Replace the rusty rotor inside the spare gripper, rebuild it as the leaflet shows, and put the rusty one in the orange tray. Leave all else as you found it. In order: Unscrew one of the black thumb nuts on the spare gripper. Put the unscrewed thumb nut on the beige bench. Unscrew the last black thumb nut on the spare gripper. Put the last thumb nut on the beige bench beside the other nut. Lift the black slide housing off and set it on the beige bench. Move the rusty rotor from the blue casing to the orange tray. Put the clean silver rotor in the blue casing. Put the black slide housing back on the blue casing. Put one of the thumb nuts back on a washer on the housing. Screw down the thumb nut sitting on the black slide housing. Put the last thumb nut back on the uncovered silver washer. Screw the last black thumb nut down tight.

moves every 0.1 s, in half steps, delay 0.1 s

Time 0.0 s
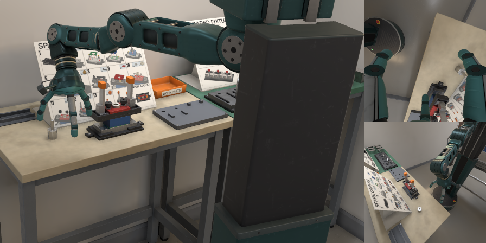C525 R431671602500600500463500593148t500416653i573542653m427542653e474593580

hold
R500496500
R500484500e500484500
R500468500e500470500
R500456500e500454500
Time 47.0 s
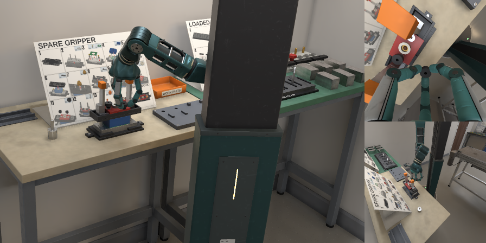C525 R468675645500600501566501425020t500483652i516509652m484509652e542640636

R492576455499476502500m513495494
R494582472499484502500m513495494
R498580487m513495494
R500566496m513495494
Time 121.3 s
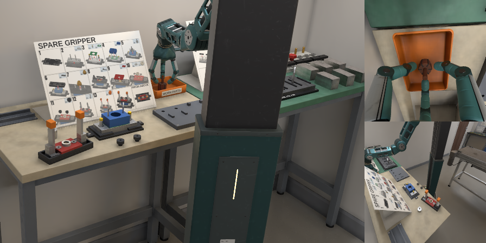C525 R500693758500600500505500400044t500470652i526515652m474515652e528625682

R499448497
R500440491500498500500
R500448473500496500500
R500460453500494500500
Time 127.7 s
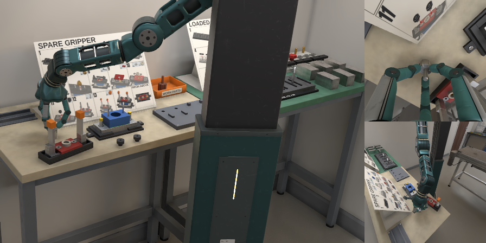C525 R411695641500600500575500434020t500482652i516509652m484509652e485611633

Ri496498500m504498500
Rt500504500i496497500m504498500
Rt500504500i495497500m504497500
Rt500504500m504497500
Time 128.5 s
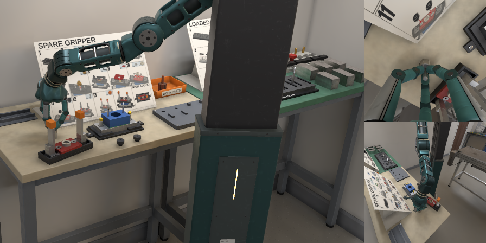C525 R411695641500600500575500434007t500489652i510506653m490506653e485611633

Rt500515492i479488486m520488486
Rt500514492
hold
hold
Ri481489487
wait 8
R500496500
hold
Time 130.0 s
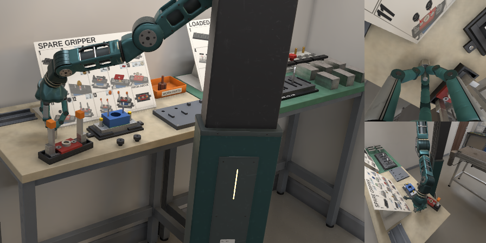C525 R411695641500600500575500434004t500490652i509505652m491505652e485611633

hold
hold
R500482500
R500462500
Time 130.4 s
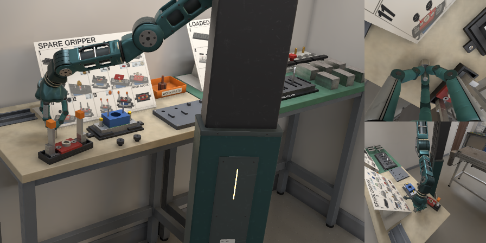C525 R411694641500600500575500434004t500490652i509505652m491505652e486612633

R502442501
R506424501
R515416506500502500500
R528418510500504500500
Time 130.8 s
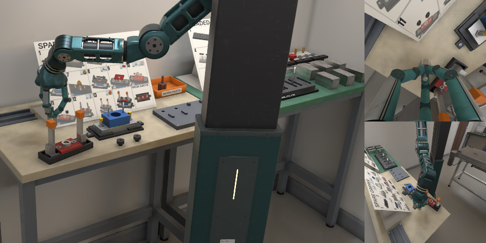C525 R412681641499600500575501434004t500490652i509505652m491505652e490617633

R551436520499506497500
R568454529499508497500
R584472537501512498500
R593482542501514498500
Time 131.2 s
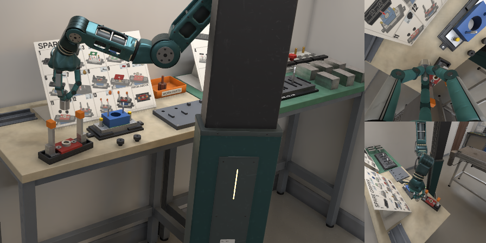C525 R423669646499600500571500430004t500490652i509505652m491505652e499624635

R598488542499512497500
R598490542500512500500
R597490539501514498500
R591492538501514498500
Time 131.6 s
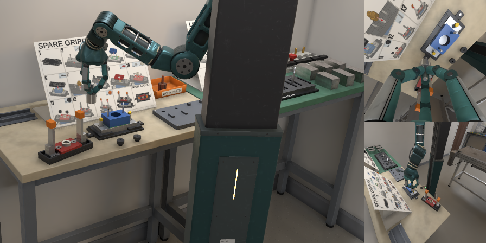C525 R446666655499600500563500423004t500490652i509505652m491505652e518634639

R575496533501510498500
R560506527501508498500
R540526519
R522544509
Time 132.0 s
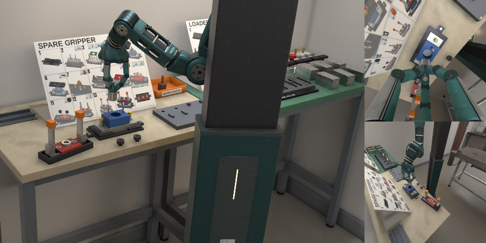C525 R459666661500600500559501419004t500490652i509505652m491505652e527637639

R510548503501502498500
R502542501500502500500
R500530500
R500518500
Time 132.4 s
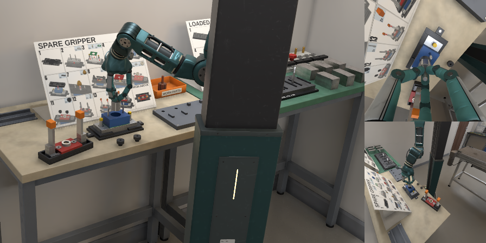C525 R461676662500600500558500419004t500490652i509505652m491505652e533639639

hold
hold
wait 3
R500500500
R500502500
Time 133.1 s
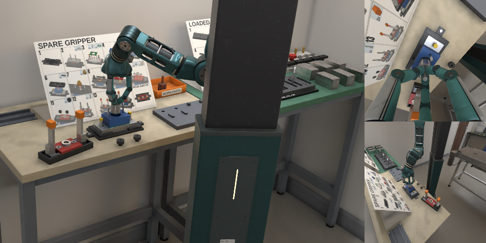C525 R461678662500600500558500419004t500490652i509505652m491505652e534639639

R502504501
R502504501
R500506500
R501508498
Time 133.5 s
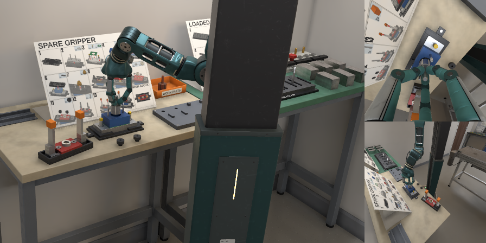C525 R461679662500600500558500419004t500490652i509505652m491505652e534639639

R501508498
R500508500
R500510500
R502510501
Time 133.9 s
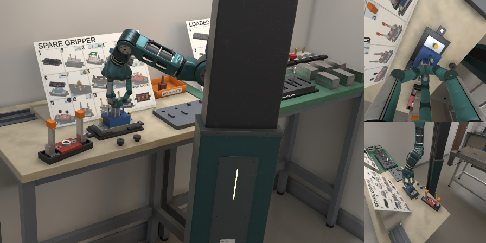C525 R461681662500600500558500419004t500490652i509505652m491505652e535639639

R502510501
R500510500
R500510500
R500510500
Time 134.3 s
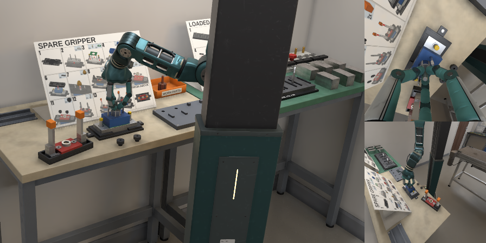C525 R461684662500600500558500419004t500490652i509505652m491505652e535639639

R500510500
R500508500
R500508500
R500510500
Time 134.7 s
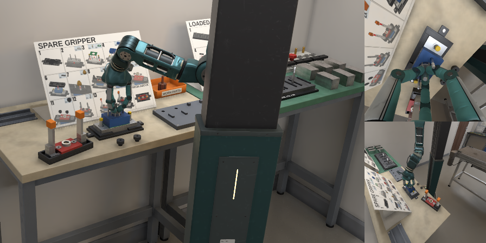C525 R461686662500600500558500419004t500490652i509505652m491505652e536639639

hold
R500502500
hold
Ri480490486m519489487
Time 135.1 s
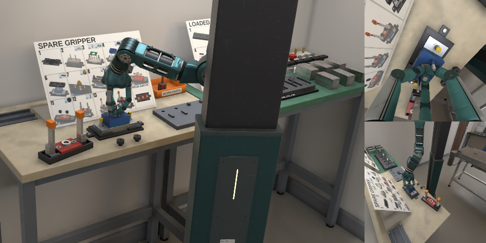C525 R461688662500600500558500419004t500490652i509505652m491505652e536639639

hold
Rt500507496i489494494m510494494
Rt500501500i500500501m501500500
Rt500499500i501500500m499500500
Rt500499500i501501500m499501500
Rt500498499i501501499m499501499
Rt500497499i502501499m498501499
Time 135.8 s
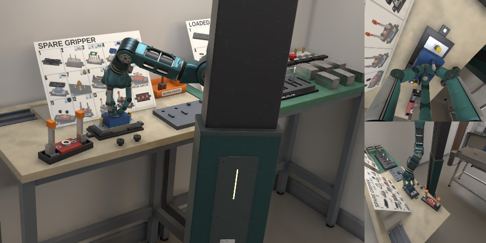C525 R461688662500600500558500419009t500488652i511506653m489507653e536639639

Rt500491500i508505500m493504500
Rt500486501i513507500m488507500
Rt500486501i514508500m487507500
Rm491505500
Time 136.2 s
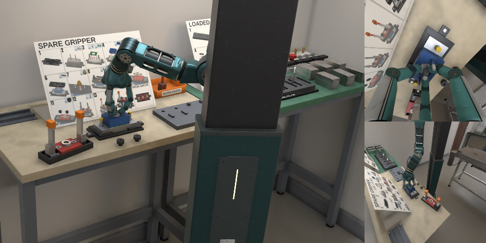C525 R461688662500600500558500419023t500479652i517510652m483510652e536639639

Ri505503500
hold
R500492500
R500478500
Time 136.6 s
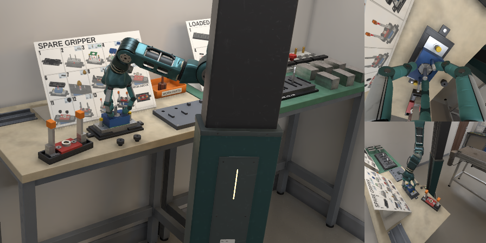C525 R461688662500600500558500419043t500470652i526515652m474515652e536639639

R500464500
R503454499
R501450498
R500448500
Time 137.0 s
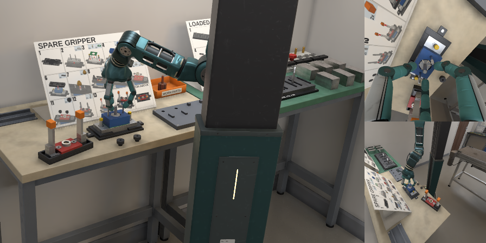C525 R461679662500600500558501419043t500470652i526515652m474515652e534639639

R495450493
R485454481498498499500
R476466465498494499500
R467482451501492498500
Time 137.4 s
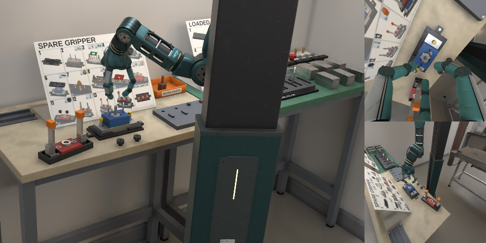C525 R459670660500600500559500419043t500470652i526515652m474515652e530638639

R459496440501492498500
R454500433500492500500
R452498428499490502500
R452498428499490502500
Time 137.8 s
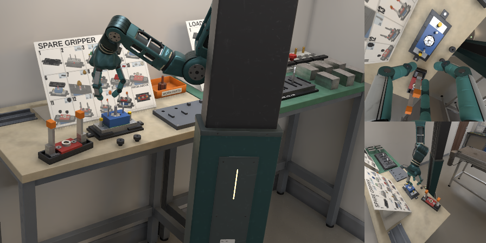C525 R451668648500600501563500423043t500470652i526515652m474515652e523636636

R452500428500490500500
R451500429498490499500
R451500429498490499500
R454498429499490502500
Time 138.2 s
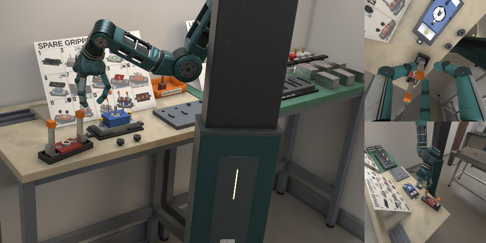C525 R441668632501600500569500428043t500470652i526515652m474515652e514632630

R457498435499490502500
R464500447499492502500
R473500461
R483498473500496500500
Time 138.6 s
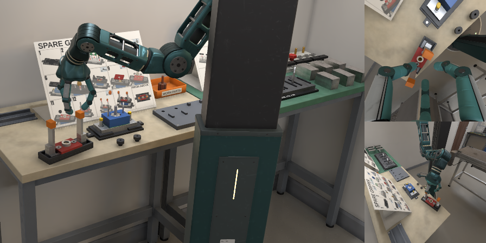C525 R431668617500600500574500433043t500470652i526515652m474515652e504626623

R491498486
hold
R500500500
hold
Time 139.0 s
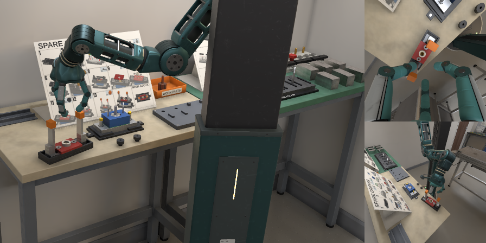C525 R429667614500600501575500434043t500470652i526515652m474515652e503625622

hold
R500500500
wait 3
R500516500t500497500i502501500m497502500
R499534502t500491500i507504500m492504500
R499554502t500486500i512507500m488507500
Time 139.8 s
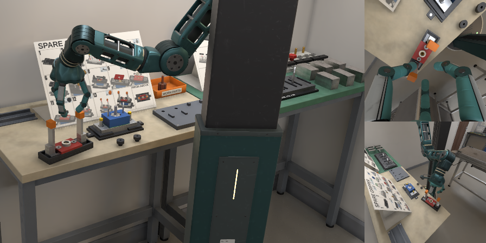C525 R429669614500600500575500434044t500470652i526515652m474515652e503625622

R500566500t500483500i515509500m485509500
R500574500t500483500i516509500m484509500
R500576500499500502500t500485500i514508500m486508500
R500574500
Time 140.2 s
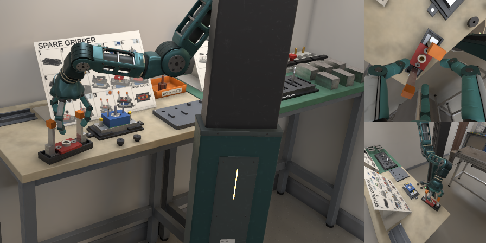C525 R429682614501600501575500434079t500451653i541524653m459524652e504626623

R502568501
R500558500
R500548500
R500534500
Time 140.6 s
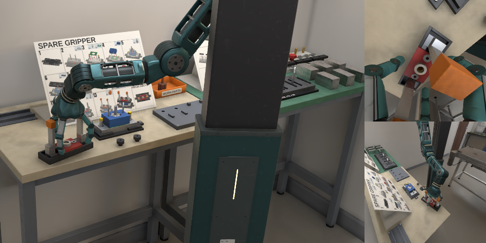C525 R429697614501600500575500434099t500442653i550529653m450529652e503625622

R500522500
R500510500
hold
hold
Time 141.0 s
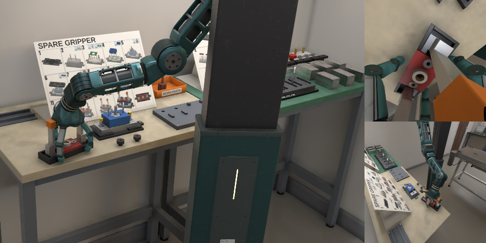C525 R429702614500600500575500434099t500442653i550529652m450529652e502624622

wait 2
Rt500523500i480489500m518490500
Rt500525500m520489500
hold
Rt500522497i479488497m515491499
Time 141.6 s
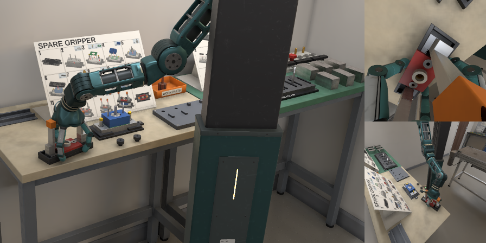C525 R429702614500600500575500434076t500454654i541524654m461523653e502624622

Rt500530494i477487496m521488497
Ri479488496
Ri482489496m518489496
Ri483489496m517490496
Ri484490496m516490496
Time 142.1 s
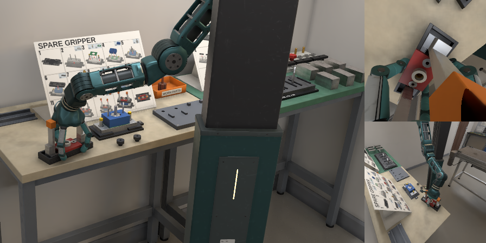C525 R429702614500600500575500434072t500453655i538522654m463521654e502624622

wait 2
R499484502
R499466502
R496440500
R498422499
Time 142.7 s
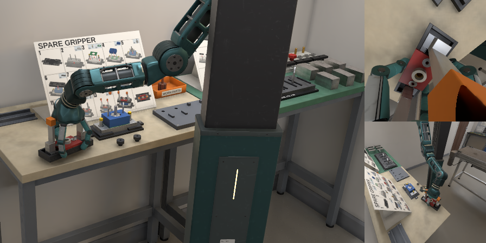C525 R429699615501600500575500434072t500453655i538522654m463521655e503625622

R501408498
R504410500
R510418512500502500500
R518428525500504500500
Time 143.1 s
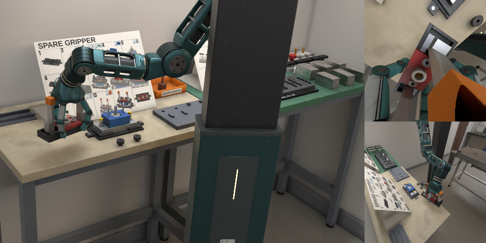C525 R430679615500600500575500434072t500453655i538522654m463521655e506627623

R533444544500506500500
R545462560502508501500
R555480572502510501500
R556488574500510500500
